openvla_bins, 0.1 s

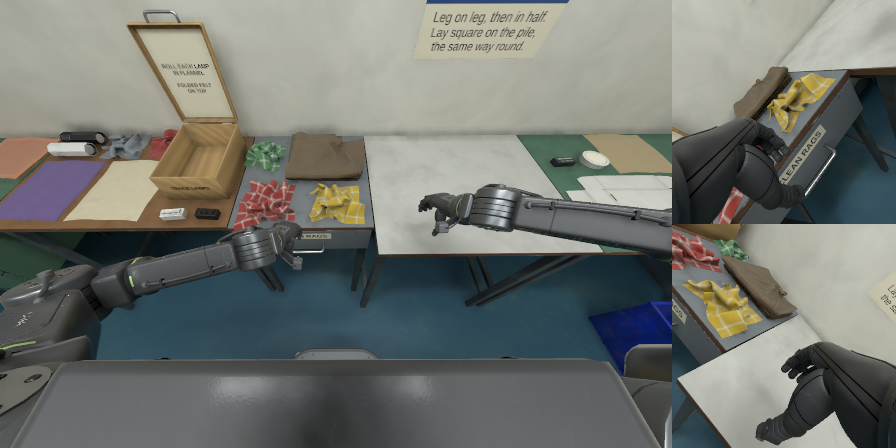R 245 -10 593, -1 53 85, -21 -83 52, 64, tips 12 1 105, 17 77 105, 3 77 105, -11 78 102, -23 76 91. L -115 57 622, 1 50 87, -25 84 -48, 38, tips 12 -14 104, 18 -65 105, 3 -65 105, -10 -65 102, -23 -67 92. Base. Head 0 56. Camera 1408, 0 -56 -83

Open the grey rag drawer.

128 128 128 128 128 128 202 128 128 128 128 128 128 128 128 128 128 128 128 128 128 128 128 134 136 139 127 123 123 128 128 128 128 128 128 128 128 128 128 128 128 128 128 128 128 128 128 128 128
